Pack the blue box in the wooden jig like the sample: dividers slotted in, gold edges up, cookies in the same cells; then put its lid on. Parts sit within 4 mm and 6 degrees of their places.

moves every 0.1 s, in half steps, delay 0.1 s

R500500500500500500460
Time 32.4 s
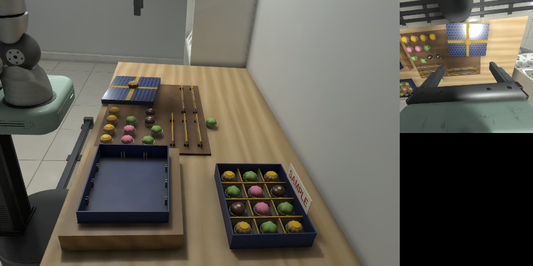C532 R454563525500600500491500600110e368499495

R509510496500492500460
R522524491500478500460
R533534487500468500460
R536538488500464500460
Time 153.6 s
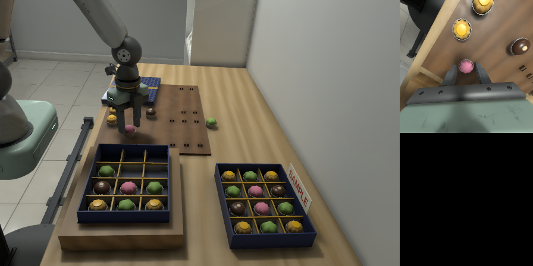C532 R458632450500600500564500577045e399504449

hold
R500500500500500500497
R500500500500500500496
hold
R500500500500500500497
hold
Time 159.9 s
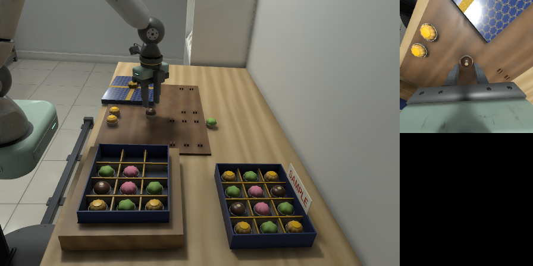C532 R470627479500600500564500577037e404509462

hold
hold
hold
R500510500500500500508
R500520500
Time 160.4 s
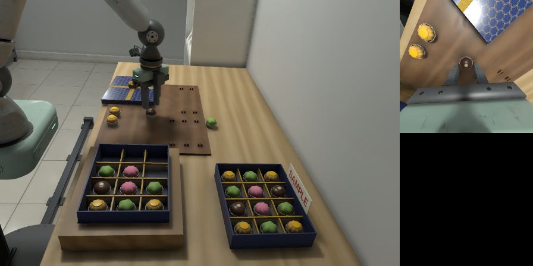C532 R470627479500600500564500577037e404509462

R500522500
R499518498
R499510498
R500504500
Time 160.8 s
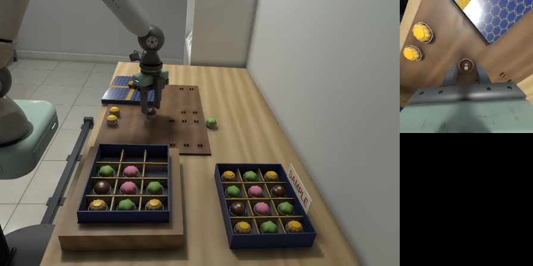C532 R470631478500600500564500577045e406510464

hold
hold
R500500500500500500497
hold
R500500500500500500497
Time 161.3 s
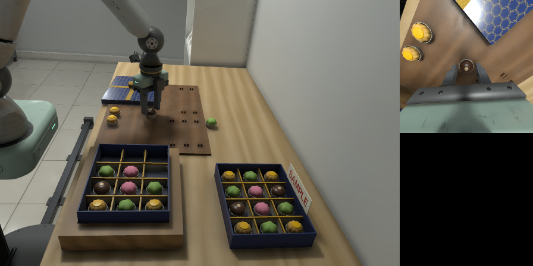C532 R470631479500600500564500577042e406510464

hold
R500500500500500500497
hold
R500500500500500500497
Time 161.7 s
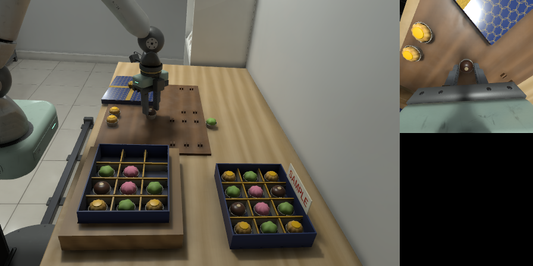C532 R470631479500600500564500577036e406510464

hold
R500500500500500500497
hold
R500498500
R500488500
R500476500
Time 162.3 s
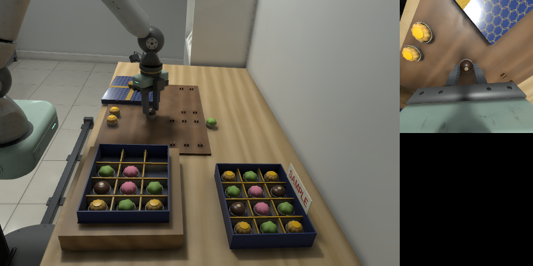C532 R470631479500600500564500577033e406510464

R500458500
R501442497
R504432479
R507432454
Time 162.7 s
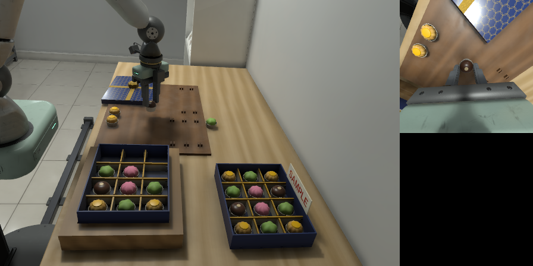C532 R470621478500600500564500577033e400506458

R511450426
R516472405
R518488396
R518496394
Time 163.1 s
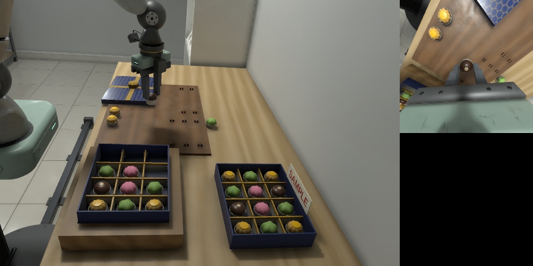C532 R473611460500600500564500577033e397504451

R518500394
R518502394
R518502394
R518500394
